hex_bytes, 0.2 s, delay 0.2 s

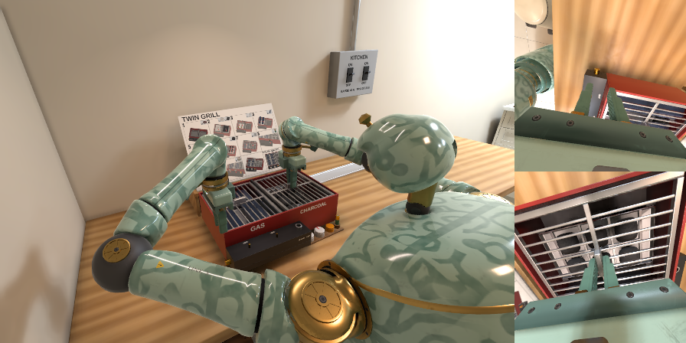R 110 468 869, 1 100 0, 46 -1 -89, 12. L -116 429 577, 2 100 0, -44 0 90, 28. Base. Camera 606, -2 43 90, 100 4 0

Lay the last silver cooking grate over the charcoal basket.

802800813800800800C60800800800800800800BF8800800800
